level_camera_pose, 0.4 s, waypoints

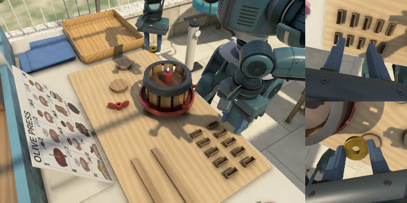R -3 479 773, 0 100 0, -95 0 30, 36. L 209 470 374, 1 100 0, -50 1 86, 36. Base. Camera 694, -1 71 70, 100 1 0
R499620443500600500405500530036 L552618343501600500450501586036 B500500500

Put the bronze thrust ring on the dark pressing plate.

R507608426500600500405500530000
